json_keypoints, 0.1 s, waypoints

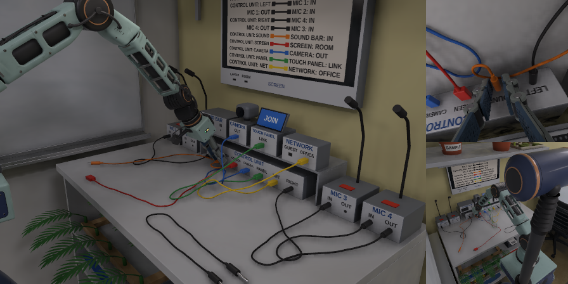R 755 39 854, 57 -1 -82, 0 100 -1, 20. Base. Camera -6 -883 1309, 59 74 -32, 78 -62 0
{"arm": {"points": [687.3, 39.9, 952.9, 755.2, 19.3, 854.1, 755.2, 59.2, 853.8]}, "base": [0.0, 0.0, 0.000]}

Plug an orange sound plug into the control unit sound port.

{"arm": {"points": [678.4, 39.5, 949.5, 747.6, 19.0, 851.6, 747.6, 58.9, 851.3]}, "base": [0.0, 0.6, 0.000]}
